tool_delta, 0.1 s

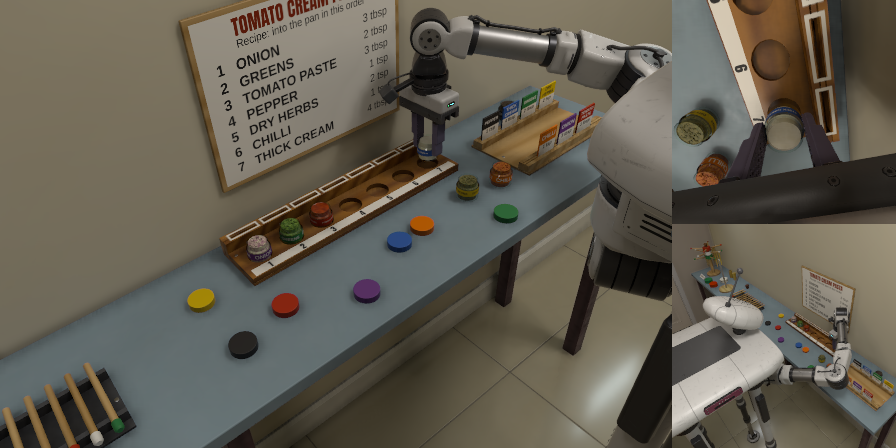R 132 598 960, 1 100 0, -61 1 79, 40. Base. Camera 1379, -5 63 77, 100 8 0

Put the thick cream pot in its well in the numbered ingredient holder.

R501500512500500500490 B500500500
